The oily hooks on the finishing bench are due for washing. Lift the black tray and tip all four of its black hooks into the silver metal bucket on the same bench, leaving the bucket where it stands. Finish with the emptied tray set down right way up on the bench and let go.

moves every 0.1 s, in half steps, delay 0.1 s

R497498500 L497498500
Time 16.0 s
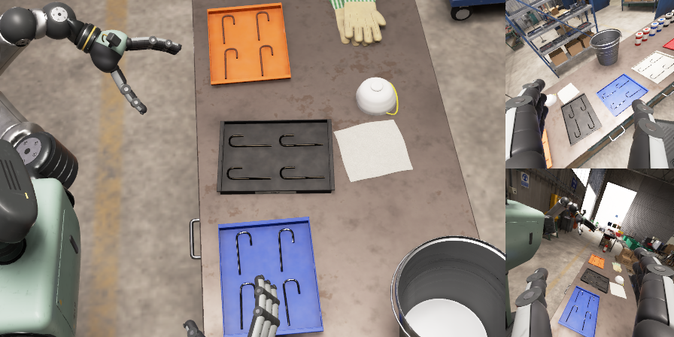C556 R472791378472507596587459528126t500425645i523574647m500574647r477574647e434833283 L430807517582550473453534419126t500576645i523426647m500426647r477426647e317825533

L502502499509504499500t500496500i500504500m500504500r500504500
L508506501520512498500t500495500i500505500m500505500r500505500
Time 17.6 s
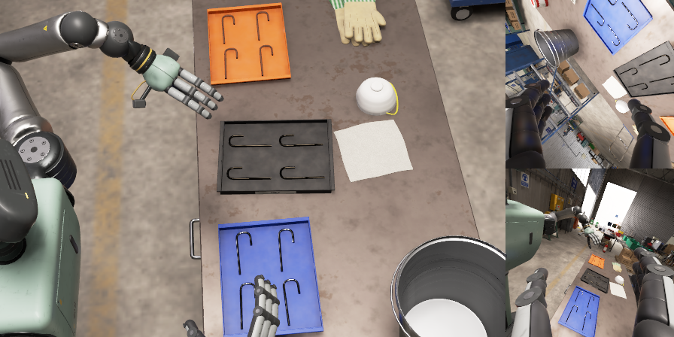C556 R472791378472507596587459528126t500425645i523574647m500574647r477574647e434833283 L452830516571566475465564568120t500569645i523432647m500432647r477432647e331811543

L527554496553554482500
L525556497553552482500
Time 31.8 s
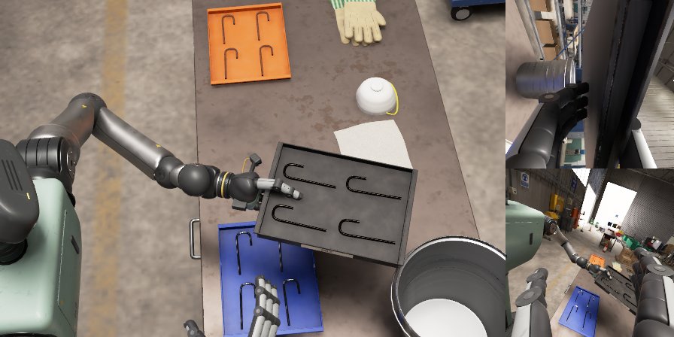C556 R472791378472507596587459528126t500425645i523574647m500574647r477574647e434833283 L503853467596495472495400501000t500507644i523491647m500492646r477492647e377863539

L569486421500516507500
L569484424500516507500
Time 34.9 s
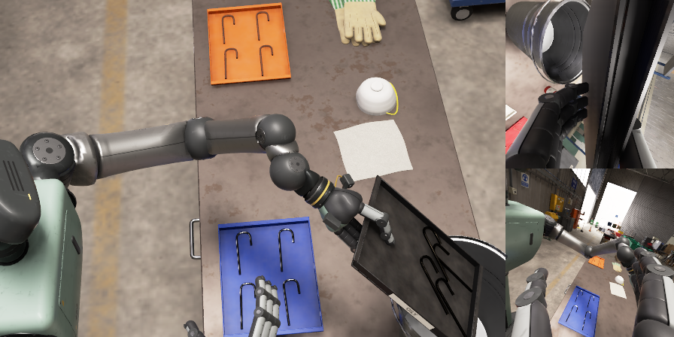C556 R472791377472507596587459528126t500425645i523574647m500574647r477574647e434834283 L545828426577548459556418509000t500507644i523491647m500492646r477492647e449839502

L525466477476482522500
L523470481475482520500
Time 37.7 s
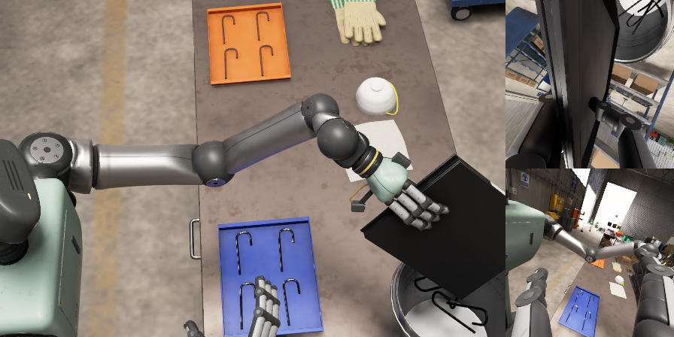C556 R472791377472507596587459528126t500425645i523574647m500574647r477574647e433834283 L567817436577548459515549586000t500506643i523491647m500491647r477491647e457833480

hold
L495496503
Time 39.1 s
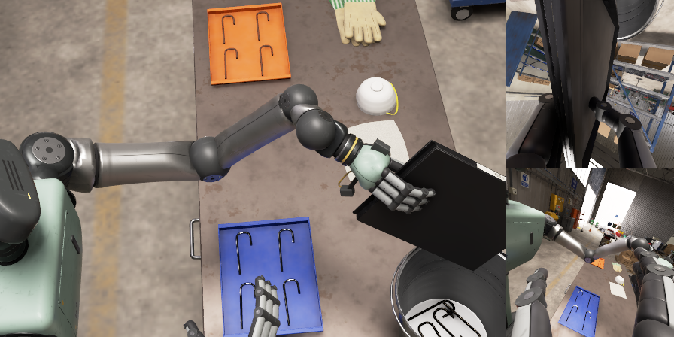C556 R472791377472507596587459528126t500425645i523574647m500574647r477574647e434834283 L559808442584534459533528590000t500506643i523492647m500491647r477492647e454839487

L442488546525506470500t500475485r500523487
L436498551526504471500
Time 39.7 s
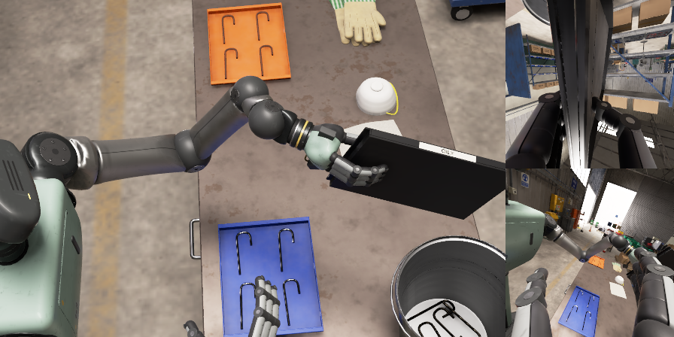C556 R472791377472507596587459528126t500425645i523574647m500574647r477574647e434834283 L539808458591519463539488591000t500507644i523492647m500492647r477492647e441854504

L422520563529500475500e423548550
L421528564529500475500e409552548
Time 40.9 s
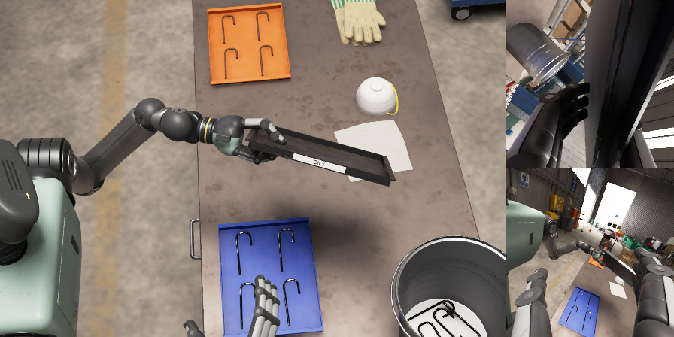C556 R472791378472507596587459528126t500425645i523574647m500574647r477574647e434834283 L491840496597502476518427566000t500508644i523492646m500493646r477493646e370889511

R497500500 L430570560522492487500e398512430
L430570557522492487500e408502433
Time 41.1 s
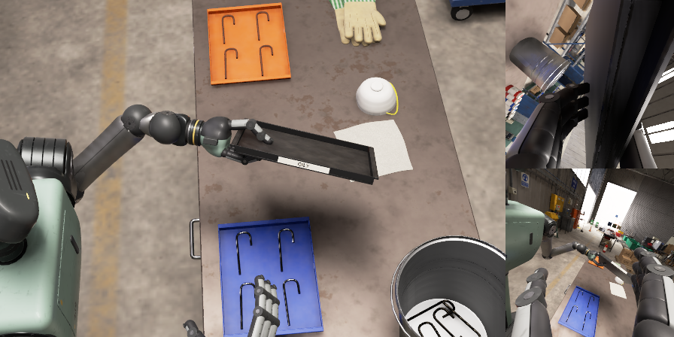C556 R472791378472507596587459528126t500425645i523574647m500574647r477574647e434834283 L483848502598500479514421560000t500508644i523492646m500493646r477493646e358891504

L429570558521492488500e417494436
L429570556521494488500e430490444
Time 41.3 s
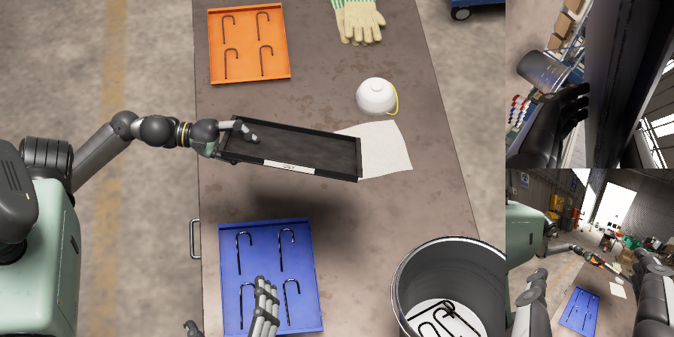C556 R472791378472507596587459528126t500425645i523574647m500574647r477574647e434834283 L476855508598498481509416553000t500508644i523492646m500493646r477493646e347891497

L432570556521494488500e440486454
L432572556521492488500e448484461
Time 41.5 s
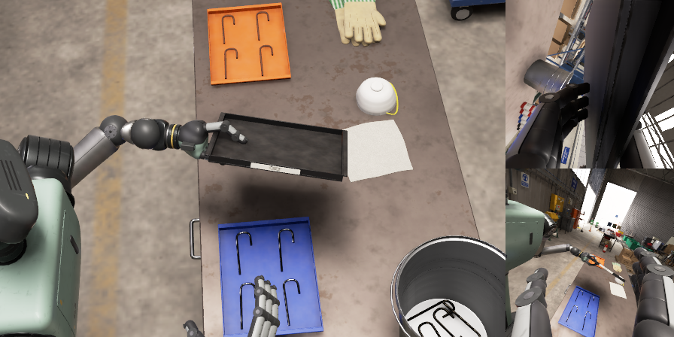C556 R472791377472507596587459528126t500425645i523574647m500574647r477574647e434833283 L468863514598496483504411546000t500508644i523492646m500493646r477493646e339890490

L434572552521494488500e456484470
L436576551520494490500e463484480
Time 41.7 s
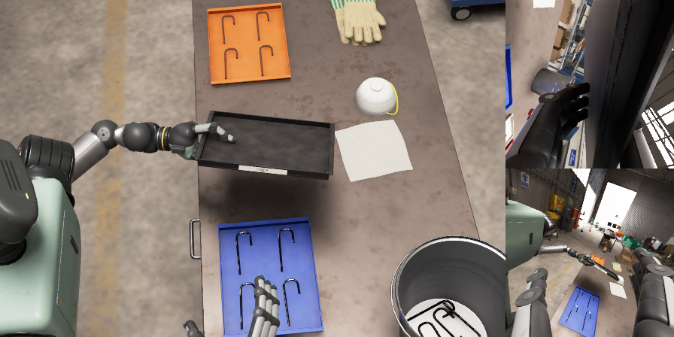C556 R472791377472507596587459528126t500425645i523574647m500574647r477574647e434833283 L461871520599493485500408539000t500508644i523492646m500493646r477493646e333888486

L437578550519492492500t500472482i500518491r500520489e470484489
L440580547517492493500e476486497
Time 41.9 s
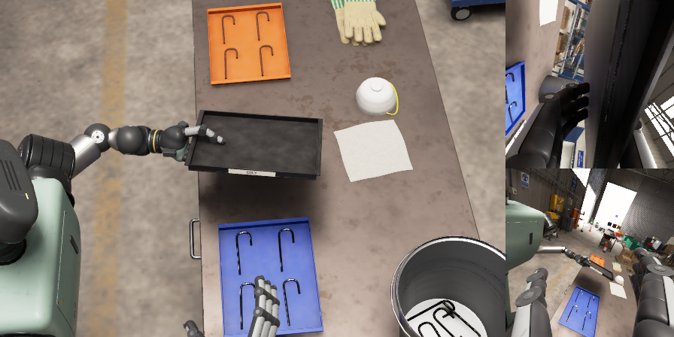C556 R472791377472507596587459528126t500425645i523574647m500574647r477574647e434833283 L454880526599492487496405531000t500508644i523492646m500493646r477493646e329886484

L445582544518494494500e482486506
L445586544518494494500e488488514
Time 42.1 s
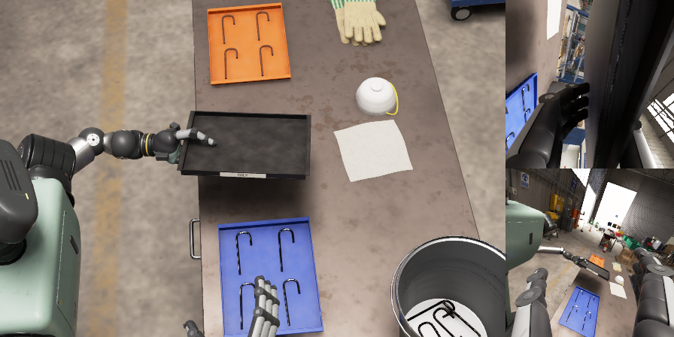C556 R472791377472507596587459528126t500425645i523574647m500574647r477574647e434833283 L448889531599491489494403524000t500508644i523492646m500493646r477493646e326884483

L446586541518492494500e491488519
L447584540517492496500e496490525
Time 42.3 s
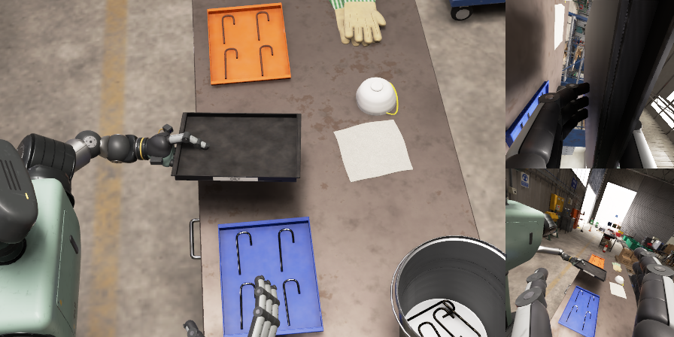C556 R472791378472507596587459528126t500425645i523574647m500574647r477574647e434833283 L442898536599490491492402517000t500508644i523492646m500493646r477493646e324883485

L452578539517494496500e494484536
L457570536514494495500e491478546
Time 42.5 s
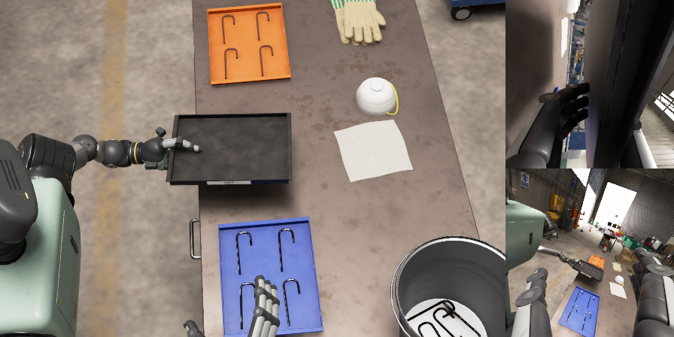C556 R472791378472507596587459528126t500425645i523574647m500574647r477574647e434833283 L436907540599489493490401511000t500508644i523492646m500493646r477493646e323881487

L460560531512494496500e493476545
L470546524509496499500e497482537
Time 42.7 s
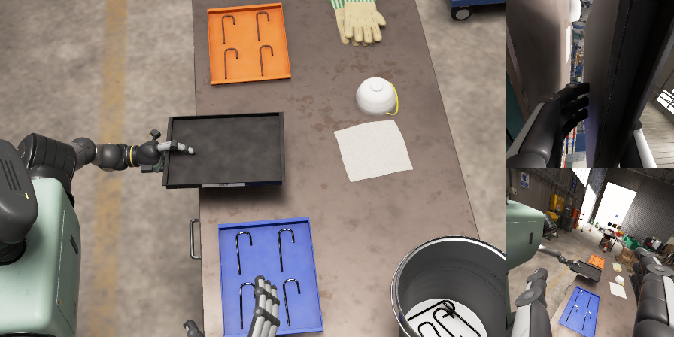C556 R472791378472507596587459528126t500425645i523574647m500574647r477574647e434833283 L432915544599488494489401505000t500508644i523492646m500493646r477493646e322879492

L477534516506498498500e501488529
L487518509503498498500e502496513
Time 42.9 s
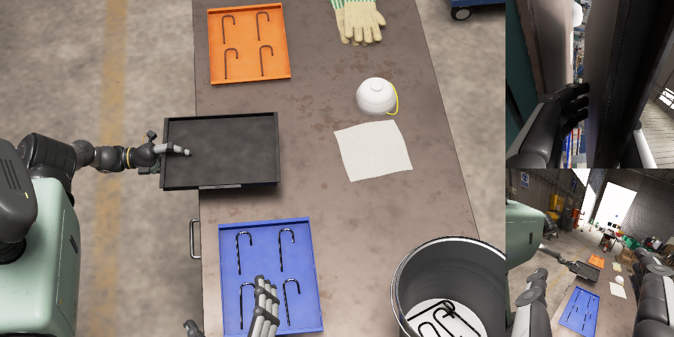C556 R472791378472507596587459528126t500425645i523574647m500574647r477574647e434833283 L429920546599488495489401502000t500508644i523492646m500493646r477493646e322877497

L494504502e501500502
L499498498e500502497
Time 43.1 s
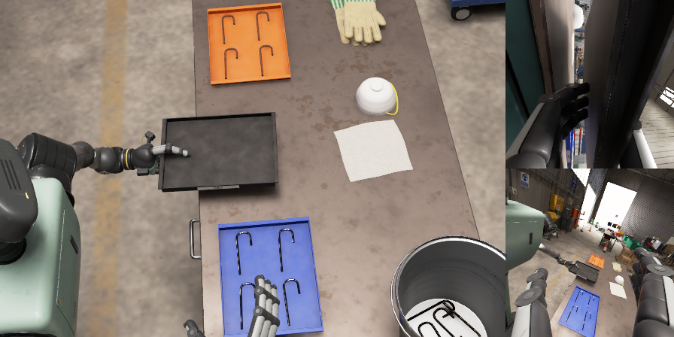C556 R472791378472507596587459528126t500425645i523574647m500574647r477574647e434833283 L428921547599488495488401501000t500508644i523492646m500493646r477493646e322876499

L499498498502500499500e502500499
Le502500499
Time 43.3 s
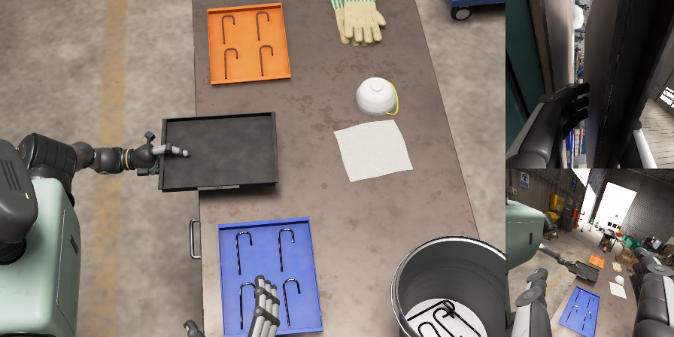C556 R472791378472507596587459528126t500425645i523574647m500574647r477574647e434833283 L428922547599488495488401501000t500508644i523492646m500493646r477493646e322876498

hold
hold
hold
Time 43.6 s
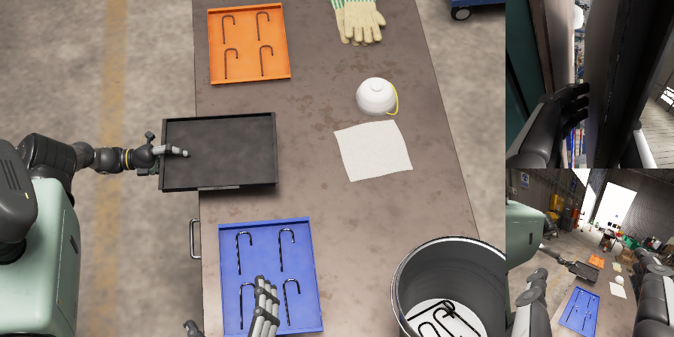C556 R472791378472507596587459528126t500425645i523574647m500574647r477574647e434833283 L428922547599488495488401501000t500508644i523492646m500493646r477493646e322876498

L499496498
L500498497r500519490
hold
L499498498
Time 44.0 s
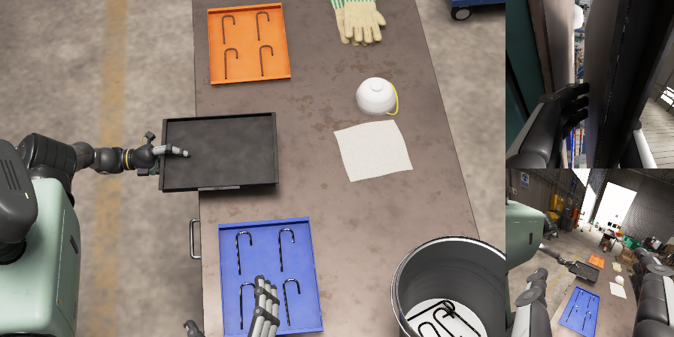C556 R472791378472507596587459528126t500425645i523574647m500574647r477574647e434833283 L428922547599488495488401501000t500508644i523492646m500493646r477493646e322876498

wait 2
L496512501500498503500
L494528502500496507500e496494505
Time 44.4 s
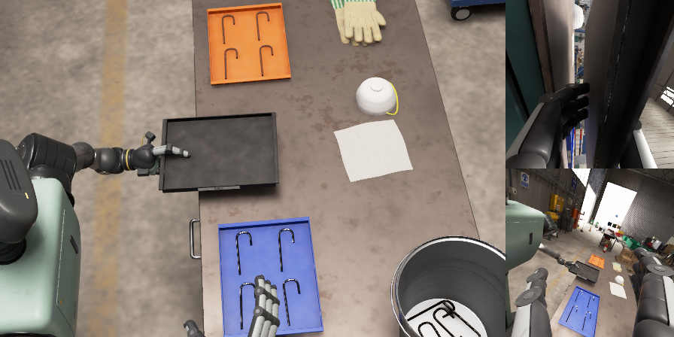C556 R472791378472507596587459528126t500425645i523574647m500574647r477574647e434833283 L428922547599489495489401501000t500508644i523492646m500493646r477493646e322876498

L494534502501496509500e497492510
L494532502501496509500e499494508
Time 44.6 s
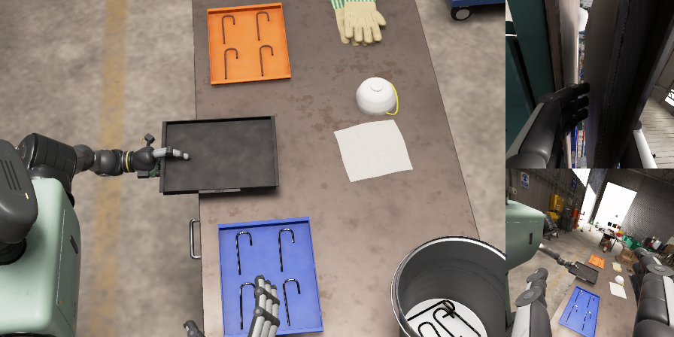C556 R472791378472507596587459528126t500425645i523574647m500574647r477574647e434833283 L428926547600492497492400500000t500508644i523492646m500493646r477493646e321876499

L496530501500496507500e501498504
L497526500499496506500
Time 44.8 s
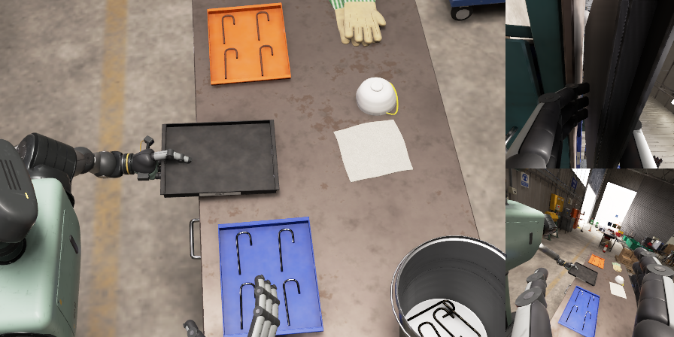C556 R472791378472507596587459528126t500425645i523574647m500574647r477574647e434833283 L427930547600496498496400500000t500508644i523492646m500493646r477493646e321875500

L498520501501498504500
L497516500
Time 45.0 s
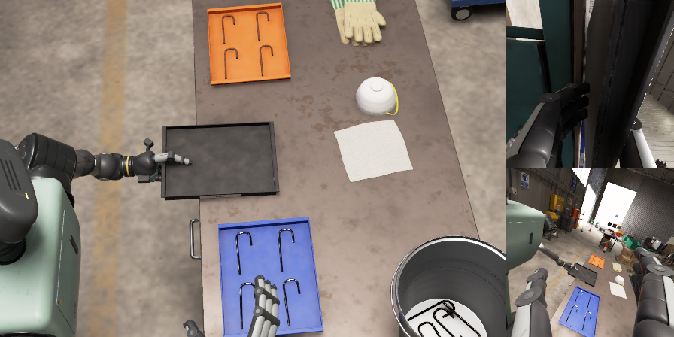C556 R472791378472507596587459528126t500425645i523574647m500574647r477574647e434833283 L427932547600498500498400500000t500508644i523493646m500493646r477493646e321875500

L497508500
L498502501498498501500
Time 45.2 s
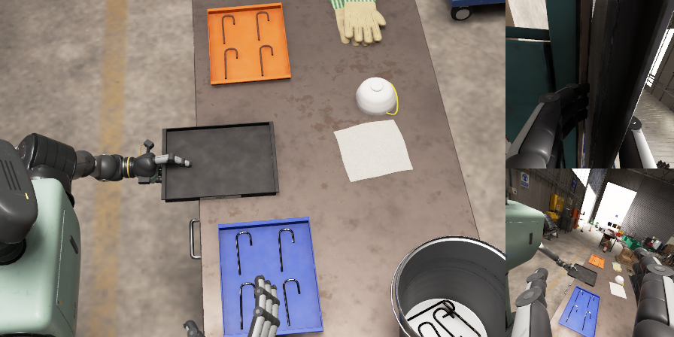C556 R472791378472507596587459528126t500425645i523574647m500574647r477574647e434833283 L427934547600499499499400500000t500508644i523493646m500493646r477493646e322875501

hold
hold
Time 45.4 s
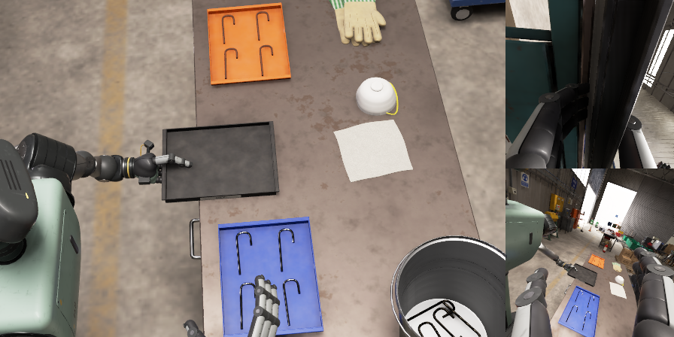C556 R472791378472507596587459528126t500425645i523574647m500574647r477574647e434833283 L427934547600499500499400500000t500508644i523493646m500493646r477493646e322875501

L497498500500500500500t500478487i500513494m500514493r500515493
Lt500492496i500505498m500505498r500505498
L499498498t500501500i500499500m500499500r500499500
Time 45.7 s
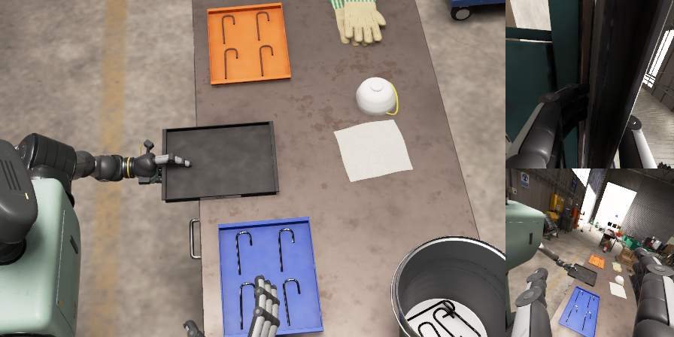C556 R472791378472507596587459528126t500425645i523574647m500574647r477574647e434833283 L427934547600500500500400500000t500509644i523492646m500492647r477493646e322875500

L499496498500500500500
Lt500501500i500499500
Lm500500499r500500499
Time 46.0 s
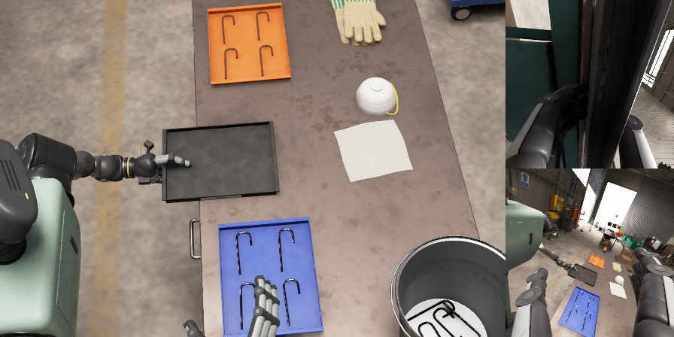C556 R472791378472507596587459528126t500425645i523574647m500574647r477574647e434833283 L427934547600500500500400500002t500510645i523491647m500491647r477491647e322875500

Lt500503499i500498499m500498499r500498499
Lt500507499i500494499m500493499r500493499
Lt500510500i500489499m500489500r500489500
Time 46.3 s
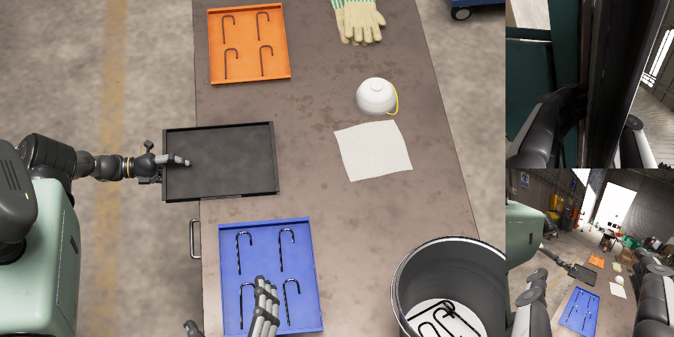C556 R472791378472507596587459528126t500425645i523574647m500574647r477574647e434833283 L427934547600500500500400500004t500511645i523490647m500490647r477490646e322875500

Lt500512501i500487500m500487500r500487500
Lt500513501i500488501m500488501r500488501
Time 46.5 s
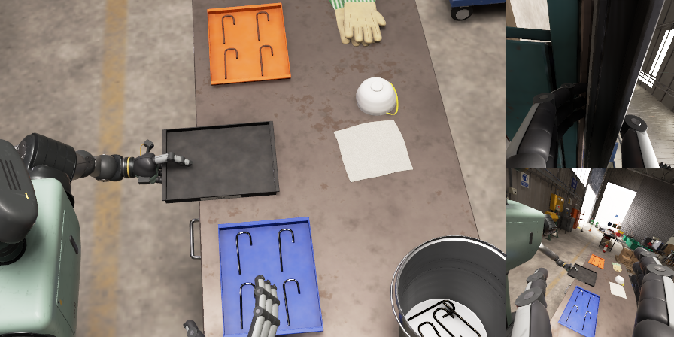C556 R472791378472507596587459528126t500425645i523574647m500574647r477574647e434833283 L427934547600500500500400500013t500515644i523485646m500485646r477485646e322875500

Lt500511500i500491500m500491500r500491500
Lt500508500i500494500
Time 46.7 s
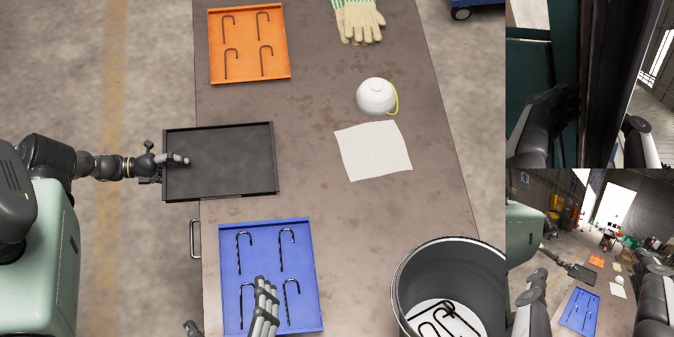C556 R472791378472507596587459528126t500425645i523574647m500574647r477574647e434833283 L427934547600500500500400500027t500522645i523477646m500477646r477477646e322875500

Li500497500r500497500
hold
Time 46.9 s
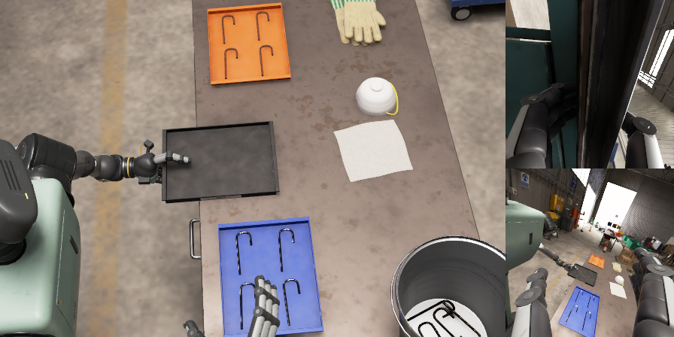C556 R472791378472507596587459528126t500425645i523574647m500574647r477574647e434833283 L427934547600500500500400500037t500528645i523473646m500473647r477473646e322875500

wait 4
L498496501
L496494501
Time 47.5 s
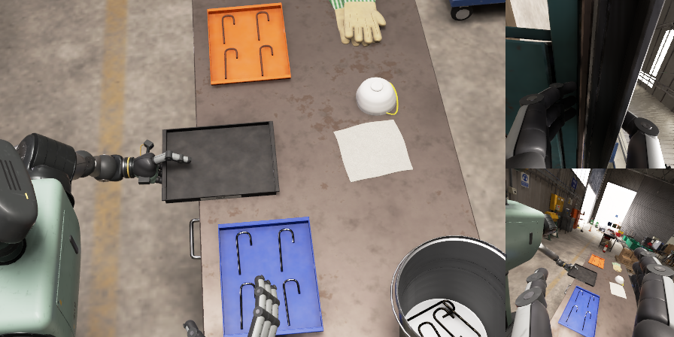C556 R472791378472507596587459528126t500425645i523574647m500574647r477574647e434833283 L427934547600500500500400500040t500530645i523472646m500472646r477472646e322875500

L484492499500500507500
L469492498500498514500
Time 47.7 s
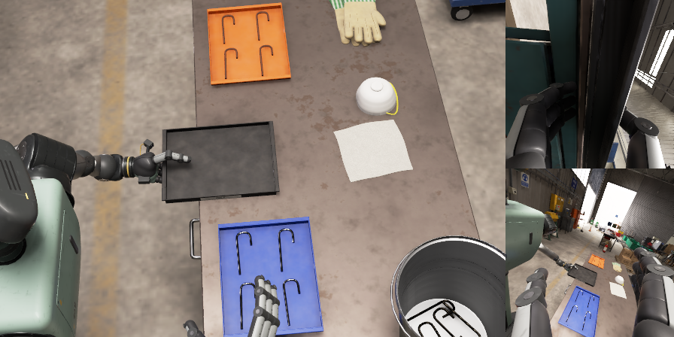C556 R472791378472507596587459528126t500425645i523574647m500574647r477574647e434833283 L427934547600500500500400500040t500530645i523472646m500472646r477472646e321875500

L456492497500498520500
L450490499499498523500
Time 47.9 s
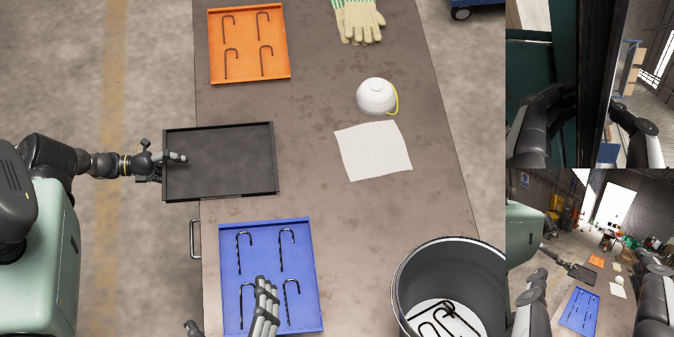C556 R472791378472507596587459528126t500425645i523574647m500574647r477574647e434833283 L424933547600505501505400500041t500530645i523472646m500472646r477472646e318872500

L447488498500498527500
L447488498500498532500
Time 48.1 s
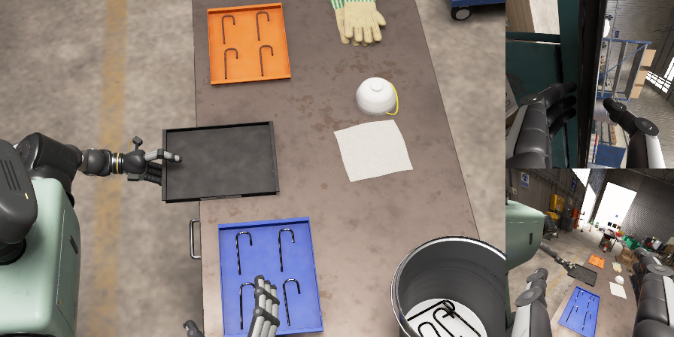C556 R472791378472507596587459528126t500425645i523574647m500574647r477574647e434833283 L419932547599514501514401500041t500530645i523472646m500472646r477472646e312867499

L452486498500498534500
L463484500498498536500
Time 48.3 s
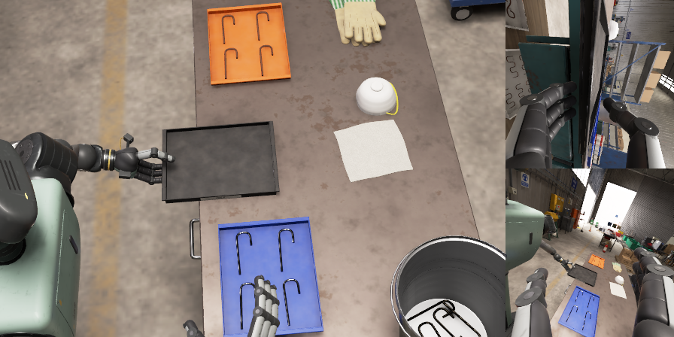C556 R472791378472507596587459528126t500425645i523574647m500574647r477574647e434833283 L413931547597526502526403500041t500530645i523472646m500472646r477472646e307860498

L478480501498498536500e473456497
L490476500498498536500e485482486
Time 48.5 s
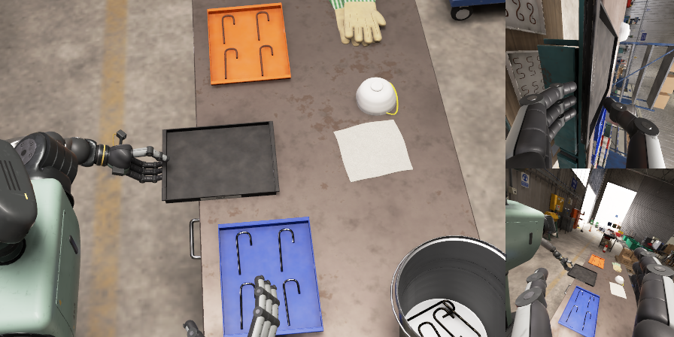C556 R472791378472507596587459528126t500425645i523574647m500574647r477574647e434833283 L409930547592538503538408501041t500530645i523472646m500472646r477472646e303853499

L496474501498496536500e493494490
L500474503500498534500e500498503
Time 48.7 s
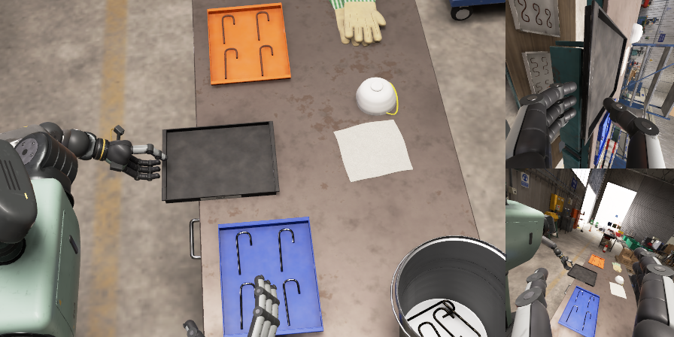C556 R472791378472507596587459528126t500425645i523574647m500574647r477574647e434833283 L408927547586551504551414503041t500530645i523472646m500472646r477472646e301851497

L514484502501500522500e511516505
L531492502e523538501
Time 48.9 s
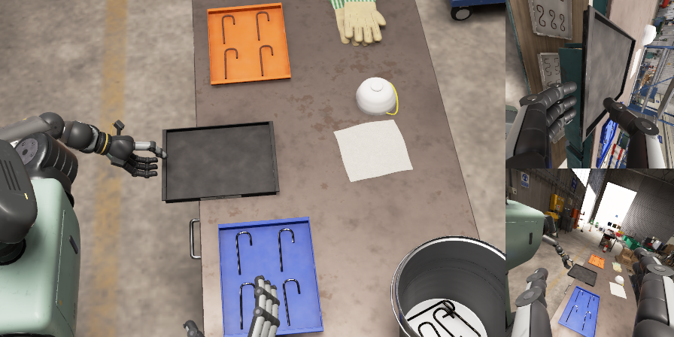C556 R472791377472507596587459528126t500425645i523574647m500574647r477574647e434833283 L408925547579562505561421504041t500530645i523472646m500472646r477472646e300851497

L548498502498500501500e536558499
L560500504e546570499
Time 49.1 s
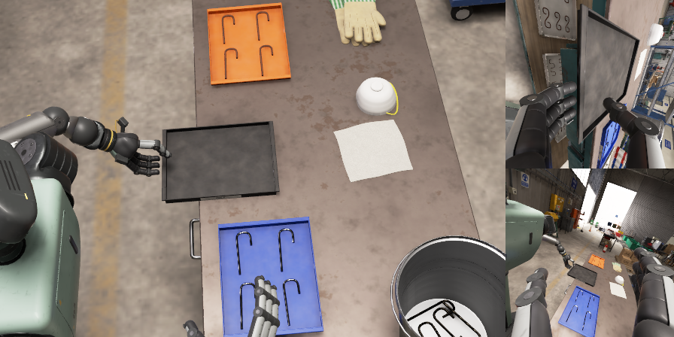C556 R472791378472507596587459528126t500425645i523574647m500574647r477574647e434833283 L411924547577564505564423503041t500530645i523472646m500472646r477472646e303855497

L572498505e555568508
L577498504e552548524
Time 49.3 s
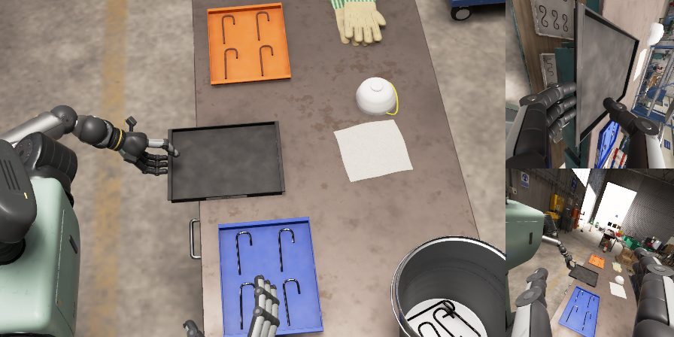C556 R472791378472507596587459528126t500425645i523574647m500574647r477574647e434833283 L415924548576564504564423504041t500530645i523472646m500472646r477472646e308862497

L577498504e547532535
L568498503
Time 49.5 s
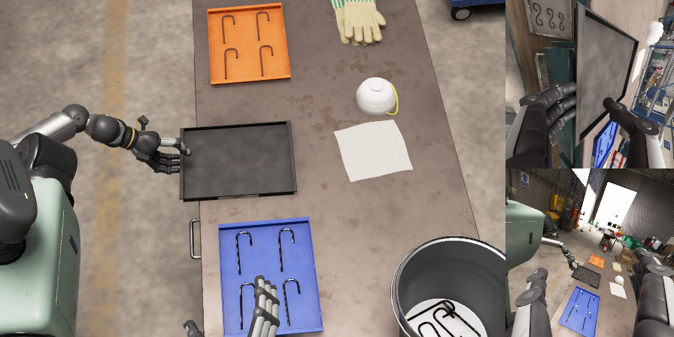C556 R472791378472507596587459528126t500425645i523574647m500574647r477574647e434833283 L424924548577564504564423504041t500530645i523472646m500472646r477472646e314868499

L554496503
L538494502
